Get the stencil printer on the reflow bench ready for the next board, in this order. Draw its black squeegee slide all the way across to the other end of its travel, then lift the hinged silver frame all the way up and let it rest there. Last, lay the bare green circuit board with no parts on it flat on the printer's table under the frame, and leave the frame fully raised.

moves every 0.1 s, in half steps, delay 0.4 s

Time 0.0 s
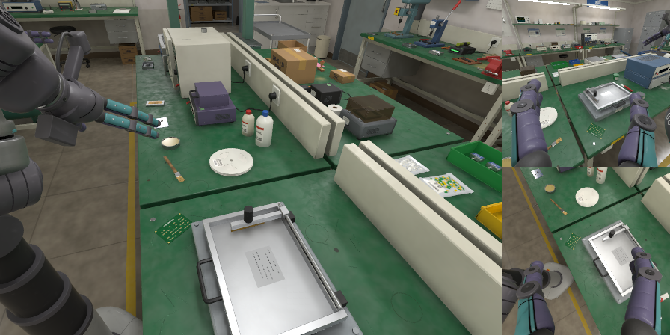C539 R459545321511573567599493490083t500450596i508549597m492549597e416507332 L379543405599507486485509402083t500550596i508451597m492451597e286551391

hold
R501508503500504500500t500504500i500496500m500496500
R510524511499510502500t500507500i500493500m500493500
R524546529498516504500t500510500i500490500m500490500
R533568542496524505500t500510500i500490500m500490500
R537580548496530505500t500509500i500489500m500489500e529532560
R541584550496532505500t500507500i500489500m500489500e532538564
R541584550496532505500t500506500i500496500m500496500e531544561
R539584549496532505500t500505500i500496500m500496500e527550559
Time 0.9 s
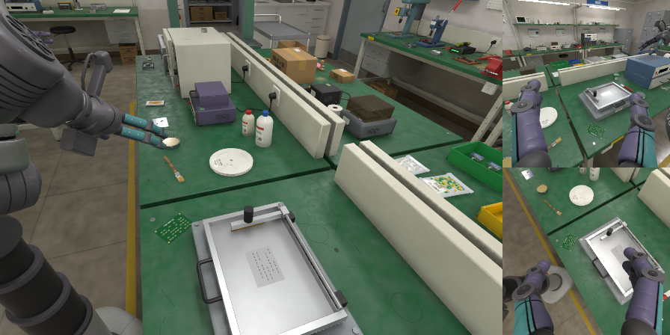C539 R462552325516574565598495481070t500459596i508540597m492540597e417508335 L379543404599507486485509402083t500550596i508451597m492451597e286551391

R539584549496532505500t500503500i500500499m500500499e522556557
R539584549496532505500t500506500i500491499m500491499e517560554
R541584550497532505500t500498500i500499500m500499500e512564550
R541584550497532505500t500500499i500499500m500499500e507566545
R541584550496532505500t500502499i500498500m500498500e505562537
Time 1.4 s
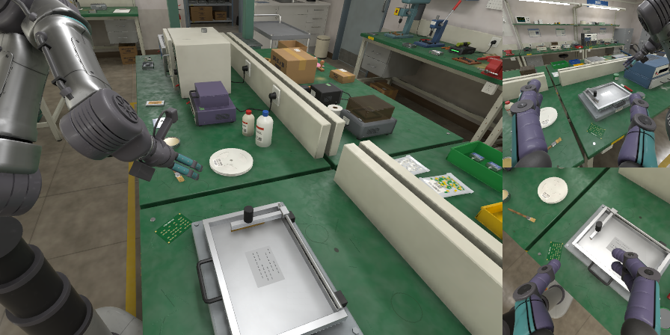C539 R473575338531578555588498453050t500469597i508530597m492530597e425519352 L379543404599507486485509402083t500550596i508451597m492451597e286551391

R541584550496532505500t500516497i500488498m500488498e510542522
R541584550496532505500t500501500i500501500m500501500e518528508
R539584549496532505500e520536509
R541584550498528504500t500494501e522552515
R541584548498526504500e528560511
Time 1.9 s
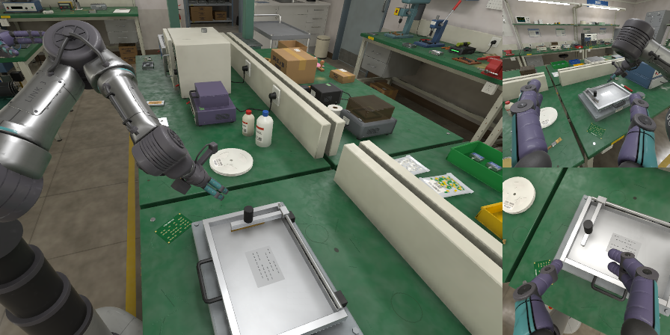C539 R484599352541582540570500429043t500472596i508526597m492526597e428536365 L379543404599507486485509402083t500550596i508451597m492451597e286551391

R542582537496518503500t500499500i500501500m500501500e533562505
R542578528497508501500
R535562519500502500500
R524542511
R513522506
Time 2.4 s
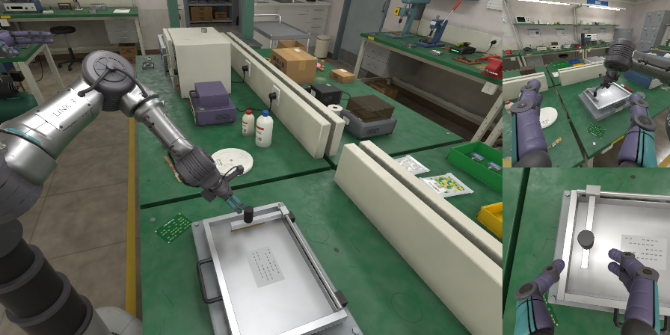C539 R495623365546585526549500413043t500472596i508527597m492527597e435549368 L379543404599507486485509402083t500550596i508451597m492451597e286551391

R505508503
hold
hold
hold
Rt500504500i500496500m500496500
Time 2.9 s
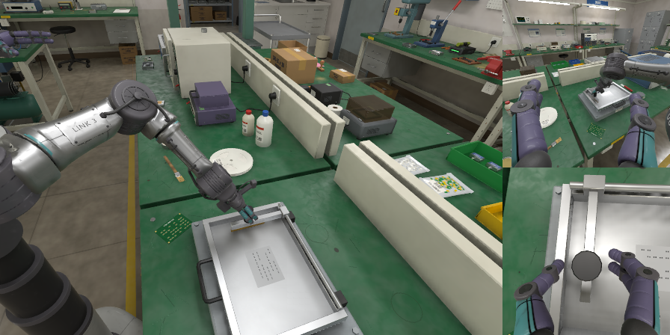C539 R502635369546585525547500412044t500472596i508527597m492527597e442561367 L379543404599507486485509402083t500550596i508451597m492451597e286551391

Rt500505500i500495500m500495500
Rt500505500i500495500m500495500
Rt500505500i500495500m500495500
Rt500505500i500495500m500495500
Rt500505500i500495500m500495500
Rt500505500i500495500m500495500
Rt500505500i500495500m500495500
Rt500505500i500495500m500495500
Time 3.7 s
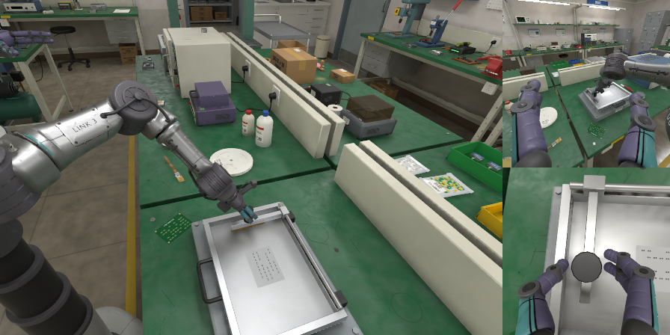C539 R502635369546585525547500412034t500477596i508522597m492522597e443561367 L379543404599507486485509402083t500550596i508451597m492451597e286551391

Rt500501500i500495500m500500499
Rt500501500i500499500m500499500
Rt500512495i500492497m500490497
Rt500521490i500485494m500483494
hold
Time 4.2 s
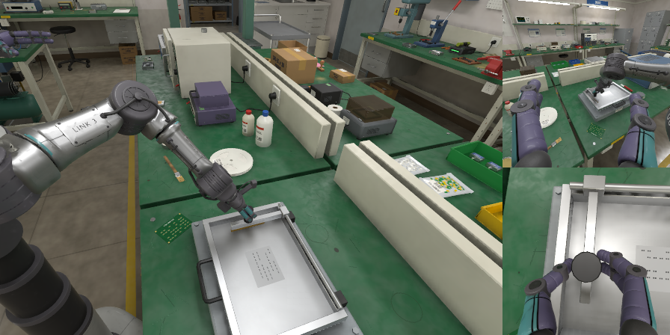C539 R502635369546585525547500412021t500484596i508515597m492517597e443561367 L379543404599507486485509402083t500550596i508451597m492451597e286551391

R503500488500502500500m500484494
R506498472500506500500
R517498446500510500500t500520490i500486494m500483494
R526500422500512500500t500522489i500484493m500481493
R530500408501514498500t500524486i500482491m500479491
R530498404501516498500t500525485i500481491m500478491
R531498402500518500500
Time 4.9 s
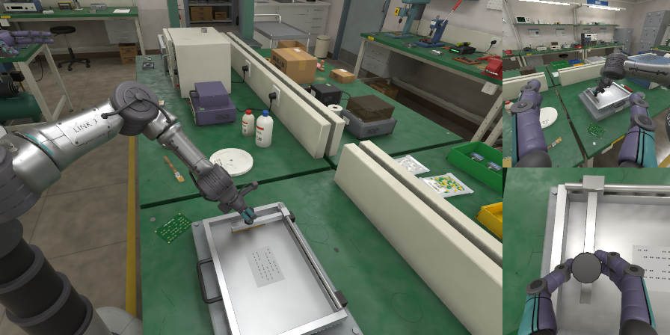C539 R503635367547585524546500411018t500485596i508513597m492516596e443561366 L379543405599507486485509402083t500550596i508451597m492451597e286551391

R531500402500518500500e544514463
R531498402498516499500e541520460
R531498402500516500500
R528500412500516500500t500524486m500476489
R523498427501514498500
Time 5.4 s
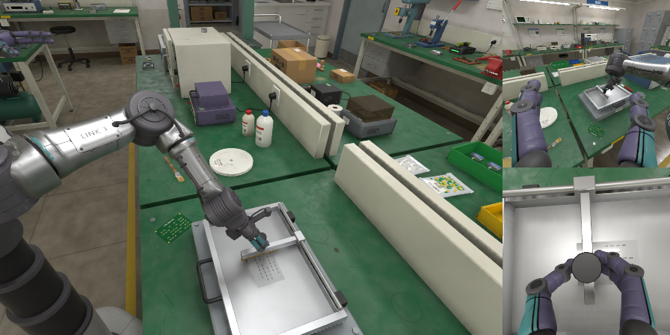C539 R511635345550585519534500406018t500486595i508513596m492516597e454563359 L379543405599507486485509402083t500550596i508451597m492451597e286551391

R513498444
R507500461
R503498475
R498498486
hold
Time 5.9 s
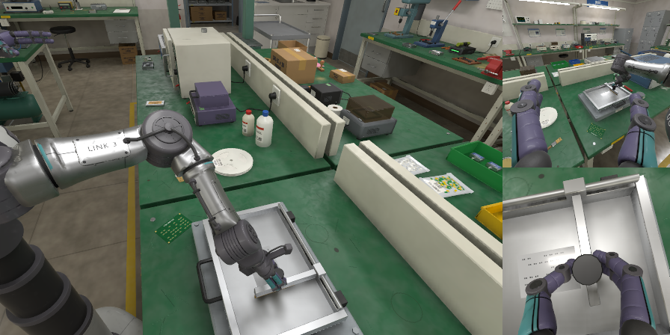C539 R520635322552584512523500403017t500486595i508512596m492516597e464567348 L379543404599507486485509402083t500550596i508451597m492451597e286551391

hold
Rt500523487i500484492m500478490
Rt500512495i500492497m500489496
Rt500501500i500500501m500500501
Rt500499500i500501500m500501500
Rm500501500
R499500497500502500500i500501499m500501499
Rt500501499i500501499m500502500
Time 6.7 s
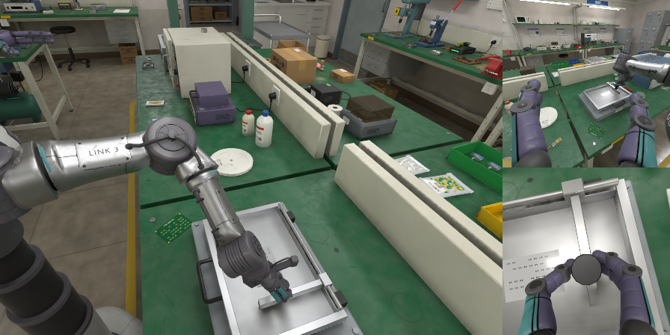C539 R521635317552584512522500402017t500485595i508511596m492516597e466568344 L379543405599507486485509402083t500550596i508451597m492451597e286551391

Rt500498500i500506500m500506500
Rt500495500i500509500m500505500
Rt500495500
hold
Rt500499500
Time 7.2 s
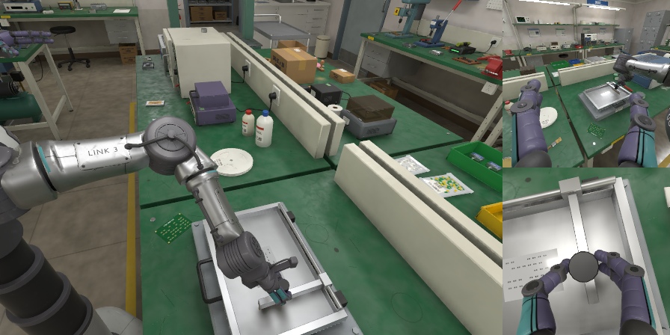C539 R521635317552584511521500402023t500481596i508513596m492517597e466568344 L379543404599507486485509402083t500550596i508451597m492451597e286551391

Rt500501500
R494490499
R484474497
R469462495496494498500
R455456497493486497500
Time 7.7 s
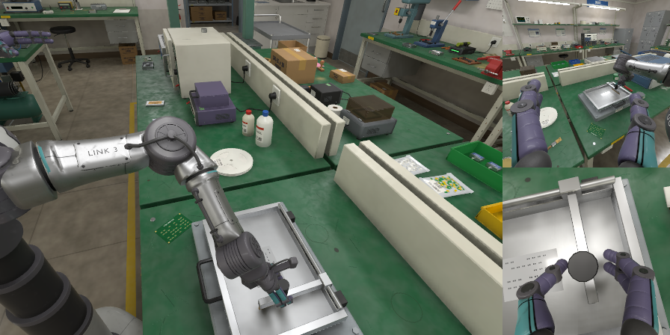C539 R521635317552584511521500402035t500476596i508522596m492522597e466568344 L379543404599507486485509402083t500550596i508451597m492451597e286551391

R452468499489478495500e475490535
R457490502486470493500
R463504505484468492500
R464510505484468492500
R466512506484468492500
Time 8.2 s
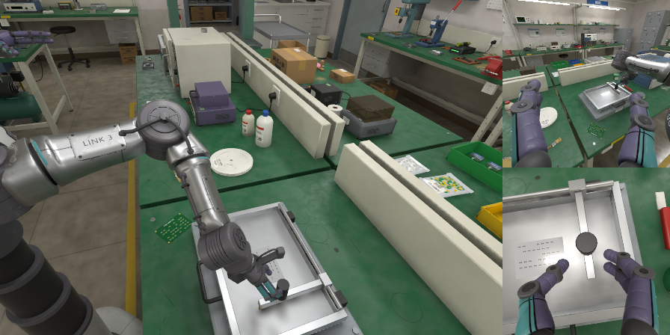C539 R513627316553584512527496404034t500477596i508522596m492522597e463562348 L379543404599507486485509402083t500550596i508451597m492451597e286551391

R469512505484468492500
R467512504484468492500
R466512506484468492500
R466512506484468492500
R466512506484468492500e474538512
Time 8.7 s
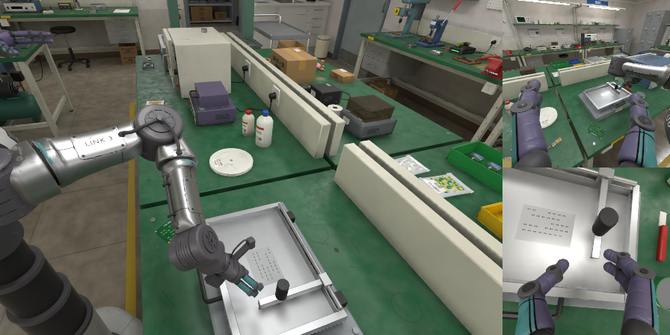C539 R503629318555582516554479418034t500477596i508522596m492522597e458568355 L379543404599507486485509402083t500550596i508451597m492451597e286551391

R469512505484468492500
R467512504484468492500
R466512506484470492500
R466512506484470492500
R466512506486468493500
